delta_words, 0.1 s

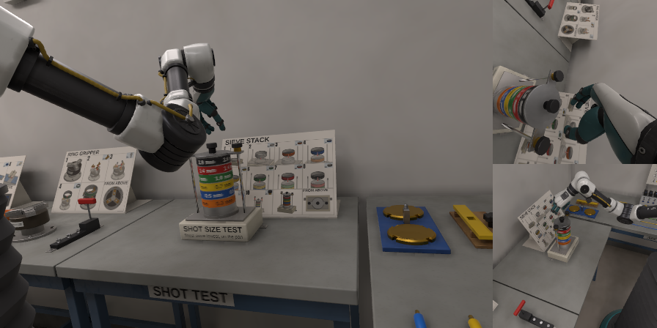R -99 43 966, 43 85 31, -68 7 73, 44, tips 15 17 124, 24 76 125, 7 77 125, -10 40 66, -22 39 60. Base. Camera 367, -2 17 99, 99 11 0

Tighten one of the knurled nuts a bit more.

R left 18 away 6 ccw 9 tipleft 1t500500500i500500500m500500500r500500500l500500500 B500500500
